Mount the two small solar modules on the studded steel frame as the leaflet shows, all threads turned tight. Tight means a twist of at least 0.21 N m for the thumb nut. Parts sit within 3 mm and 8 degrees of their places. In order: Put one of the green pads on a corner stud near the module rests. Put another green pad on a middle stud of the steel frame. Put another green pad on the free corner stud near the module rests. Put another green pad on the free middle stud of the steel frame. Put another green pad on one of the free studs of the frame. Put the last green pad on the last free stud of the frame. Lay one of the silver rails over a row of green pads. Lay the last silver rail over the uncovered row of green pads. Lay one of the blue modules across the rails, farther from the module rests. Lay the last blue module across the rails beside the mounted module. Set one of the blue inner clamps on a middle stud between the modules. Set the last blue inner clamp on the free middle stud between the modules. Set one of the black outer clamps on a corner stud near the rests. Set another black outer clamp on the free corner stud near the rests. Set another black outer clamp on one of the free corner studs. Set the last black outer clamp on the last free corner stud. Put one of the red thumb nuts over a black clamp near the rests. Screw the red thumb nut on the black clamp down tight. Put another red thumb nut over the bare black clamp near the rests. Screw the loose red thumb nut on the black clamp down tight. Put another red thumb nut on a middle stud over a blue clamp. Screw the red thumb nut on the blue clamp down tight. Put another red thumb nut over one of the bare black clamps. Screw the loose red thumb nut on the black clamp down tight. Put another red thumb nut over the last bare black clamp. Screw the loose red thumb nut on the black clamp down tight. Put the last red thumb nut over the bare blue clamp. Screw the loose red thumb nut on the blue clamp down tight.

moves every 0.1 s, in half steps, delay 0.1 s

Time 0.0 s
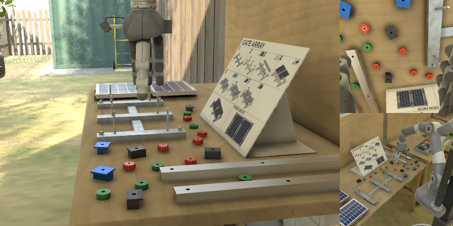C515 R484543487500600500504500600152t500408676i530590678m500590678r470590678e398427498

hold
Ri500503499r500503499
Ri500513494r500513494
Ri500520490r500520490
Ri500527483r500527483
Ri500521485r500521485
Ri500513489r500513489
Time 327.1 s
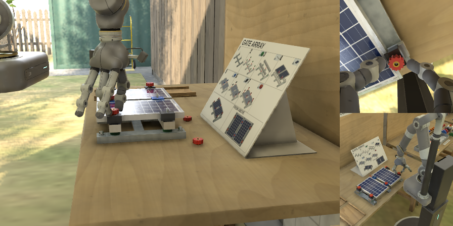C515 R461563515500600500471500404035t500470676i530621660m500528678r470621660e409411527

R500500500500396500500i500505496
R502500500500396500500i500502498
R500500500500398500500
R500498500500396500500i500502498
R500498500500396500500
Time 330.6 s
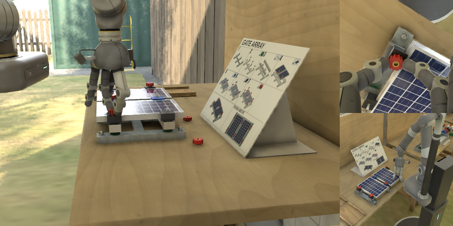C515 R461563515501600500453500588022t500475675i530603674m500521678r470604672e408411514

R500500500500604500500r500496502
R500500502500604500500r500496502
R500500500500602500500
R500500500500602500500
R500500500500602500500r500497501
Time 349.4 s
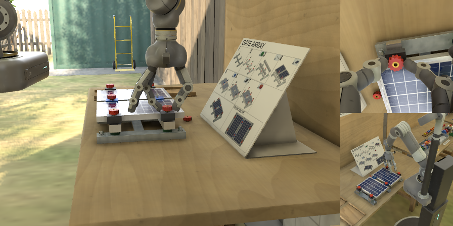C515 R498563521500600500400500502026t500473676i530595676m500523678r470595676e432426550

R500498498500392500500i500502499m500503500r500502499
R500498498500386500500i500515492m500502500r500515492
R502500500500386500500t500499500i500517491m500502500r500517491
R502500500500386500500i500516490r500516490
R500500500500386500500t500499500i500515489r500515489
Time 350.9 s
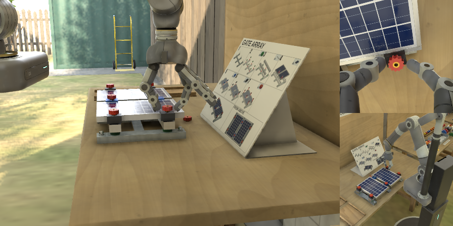C515 R498563521501600499600499499035t500470676i530626656m500528678r470625657e431421520

R500500500500390502500
R500500500500390500500
R498500500500392500500
R498500500500392500500
R500500500500392502500
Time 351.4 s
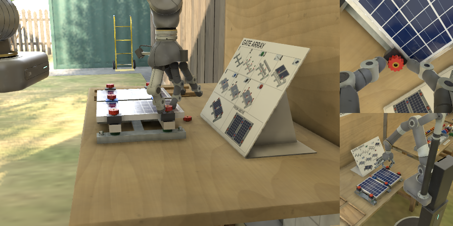C515 R498563521501600500550500587035t500470676i530625657m500528678r470625657e431421512

R500500500500392502500
R500500500500390500500
R498500500500390500500e499508460
R498500500500392500500t500506499m500493500
R500502498500392500500m500490500
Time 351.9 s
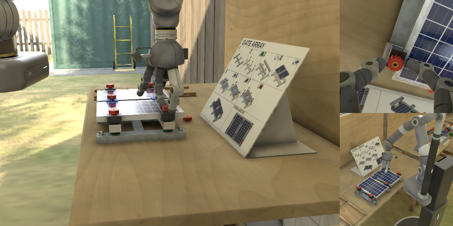C515 R498563521500600500448500586035t500470676i530625657m500528678r470625657e431423503

R500502498500400500500t500506500m500495500
R500500500500420500500t500505500m500495500
R500500500500446500500t500501500m500497499
R500500502500474500500t500504498i500497503m500492497r500497502
Rt500507497i500492507m500488495r500493506
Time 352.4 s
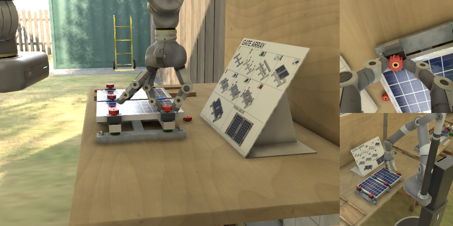C515 R498563521501600500402501519023t500474676i530625657m500521678r470625657e431425495

Ri500491508m500489496r500493506
Rt500508498i500491507m500489497r500492506
R500500500500510500500i500491506r500492506
R500500500500532500500i500492505m500489496r500492506
R500500502500560500500i500492505r500492505
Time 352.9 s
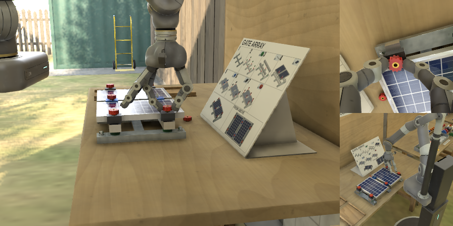C515 R498563521500600500402501519021t500475676i530613667m500520678r470614666e431425495

R500502500500586500500i500492505r500492505
R500500500500604500500i500492505
R500500500500610500500i500494503r500494503
R502500500500610500500
R500500500500610500500i500497501r500495502
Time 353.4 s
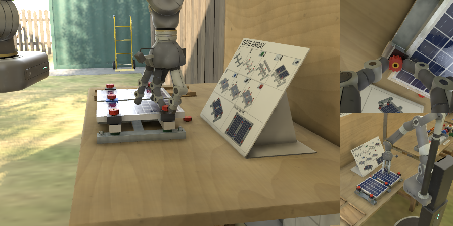C515 R498563521500600500448500586021t500475676i530601674m500520678r470604672e431423502

R500500500500608500500i500496502r500495502
R500500500500608500500i500496502r500495502
R500500500500610500500
R500500500500610500500
R500500500500608498500
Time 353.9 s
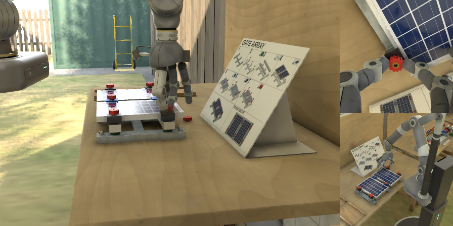C515 R498563521500600500550500587021t500476676i530596676m500520678r470596676e432422511

R500500500500608498500
R500500498500610500500
R500500498500610500500
R498500500500610500500
R498500500500608500500
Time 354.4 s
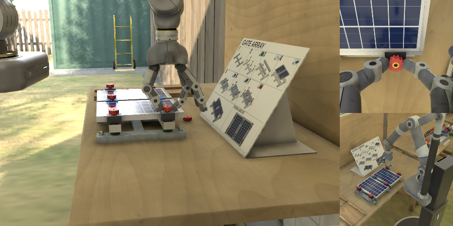C515 R498563521500600500600500499021t500476676i530595676m500520678r470595676e432421520

R498500498500608500500
R498500500500610500500
R498500500500610500500
R498500500500610500500
R498500500500612500500
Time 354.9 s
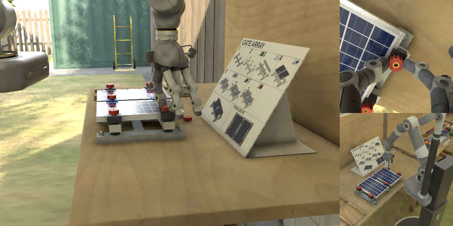C515 R498564520500600500548500412021t500476676i530595676m500520678r470595676e432421528

R498500500500614500500
R498500500500614500500
R498500502498614500500
R498500502498614500500
R498500502500616500500
